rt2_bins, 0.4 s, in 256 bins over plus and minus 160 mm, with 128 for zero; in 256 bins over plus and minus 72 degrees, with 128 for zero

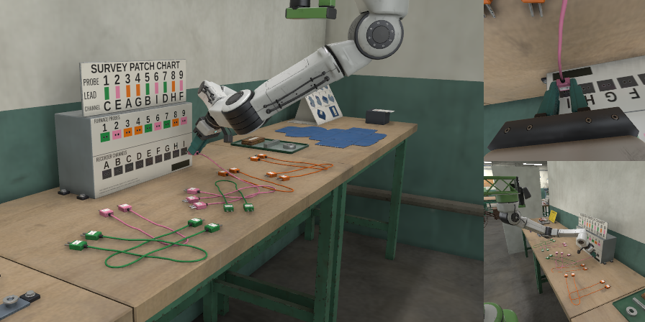R 966 -133 79, 59 1 -81, -1 100 0, 24. Base. Camera -16 1195 449, 50 -83 -24, -86 -52 2

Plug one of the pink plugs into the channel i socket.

0 131 128 128 128 128 128 217 128 128 128
